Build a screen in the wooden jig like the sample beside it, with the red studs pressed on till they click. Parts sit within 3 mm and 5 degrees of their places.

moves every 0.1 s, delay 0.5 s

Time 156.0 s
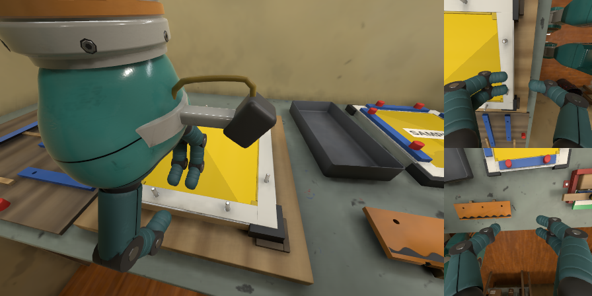C541 R623511262500600499598500481060t500461645i512538646m488538646e638439190 L493539270501600502477502403031t500525630i512477631m488477631e422486294 E512541

L492500507
L479501517
L466502526
L456504530500499500500
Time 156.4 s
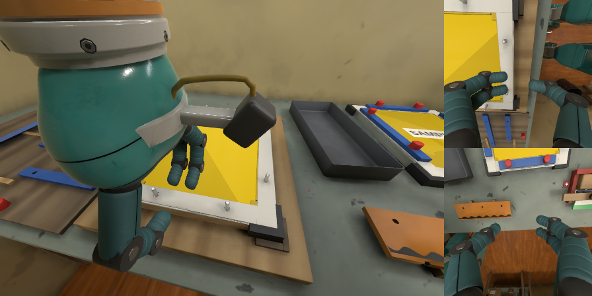C541 R623511262500600499598500481060t500461645i512538646m488538646e638439190 L493539270501600502477502403031t500525630i512477631m488477631e422486294 E512541

L451506530
L447508527500499500500
L445510523
L443512518
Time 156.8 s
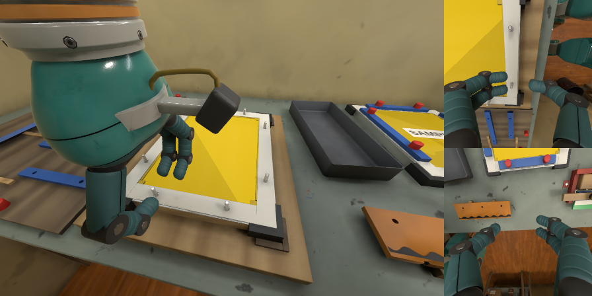C541 R623511262500600499598500481060t500461645i512538646m488538646e637439190 L486539275501600502477502403031t500525630i512477631m488477631e416484292 E512541

L442512514500499500500
L443512509
L446511505501499500500
L456510501
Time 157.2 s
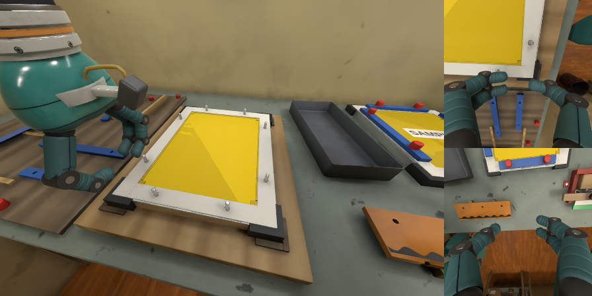C541 R623511262500600499598500481060t500461645i512538646m488538646e638439190 L465542287501600502479502402031t500525630i512477631m488477631e393477281 E512541

L467509500
L480507499
L491504499
L497502500
